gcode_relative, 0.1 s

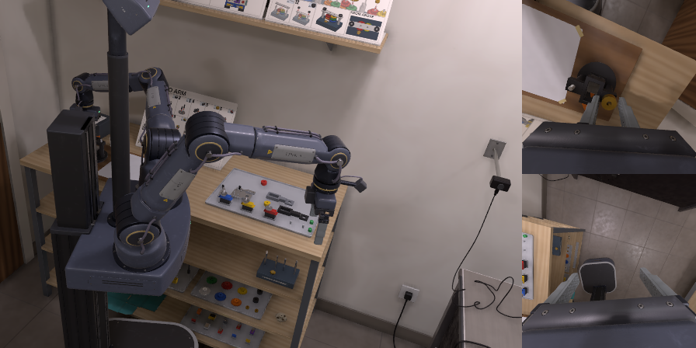R 527 -188 360, 0 0 -100, 0 -100 0, 110. L -317 608 122, 0 0 -100, -100 6 0, 34. Base. Camera 272 -1218 1136, 7 85 -52, 99 -1 13

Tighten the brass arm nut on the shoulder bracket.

T2 G91 G1 X-0.3 Y0.6 Z0.2 A-0.1 B0.0 C0.3 S13.9
